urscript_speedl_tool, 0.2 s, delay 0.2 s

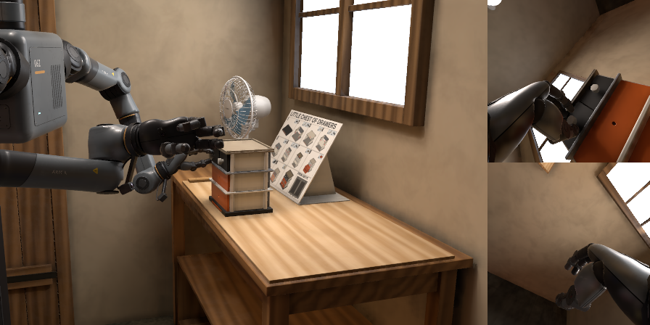R -75 164 917, 52 -12 -84, 83 -15 54, 50, tips 17 14 124, 27 80 125, 6 80 125, -13 40 67. L -112 339 1667, 95 0 31, -12 92 37, 24, tips 17 -26 124, 25 -67 124, 6 -67 125, -13 -40 67. Base. Camera 1262, 0 21 98, 100 -1 0

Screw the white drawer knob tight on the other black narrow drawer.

speedl(in_tool([0.000, 0.000, 0.000, 0.00, 0.00, 0.00]), a=5) # right
rq_move(122) # right
set_thumb([0.000, 0.000, 0.000]) # right
set_index([0.000, 0.000, 0.000]) # right
set_middle([0.000, 0.000, 0.000]) # right
set_ring([0.000, 0.000, 0.000]) # right
speedl(in_tool([0.000, -0.001, 0.005, 0.01, 0.01, -0.01]), a=5) # left
rq_move(191) # left
set_thumb([0.000, 0.000, 0.000]) # left
set_index([0.000, 0.000, 0.000]) # left
set_middle([0.000, 0.000, 0.000]) # left
set_ring([0.000, 0.000, 0.000]) # left
set_base([0.000, 0.000, 0.00])
